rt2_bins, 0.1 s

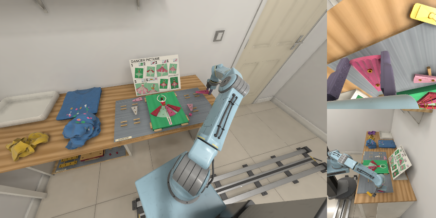R 459 -542 75, -1 1 -100, -88 48 1, 52. Base. Camera 10 145 665, 59 -33 -73, -49 -87 0

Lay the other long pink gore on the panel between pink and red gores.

0 128 142 128 128 128 115 80 128 128 128
